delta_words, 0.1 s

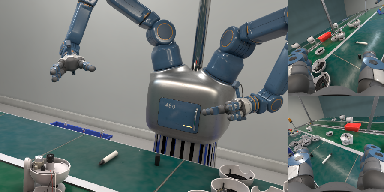R -248 241 1280, 26 24 -93, -95 23 -21, 115, tips 0 -72 116, 15 70 117, -15 70 117. L 277 300 1094, -89 16 -42, -36 29 89, 115, tips 0 72 116, 15 -71 117, -15 -71 117. Camera 1281, 2 24 97, 100 -9 0

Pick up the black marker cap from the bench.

R right 2 down 2 near 2 tipaway 1t500502500i500497500m500497500 L left 2 down 1 away 1 tipright 1t500497500i500503500m500503500
